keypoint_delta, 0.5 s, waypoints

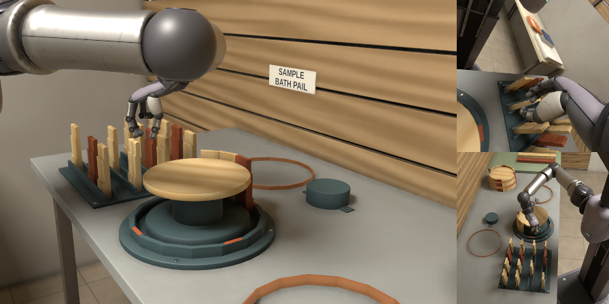R -165 236 906, -5 100 3, -93 -6 37, 19, tips 12 23 104, 20 55 105, 5 55 105, -8 33 55. Base. Camera 380, 0 29 96, 100 0 0

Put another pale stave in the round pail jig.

R434500517504500516492499465t500500500i500499500m500500500r500500500 B500500500
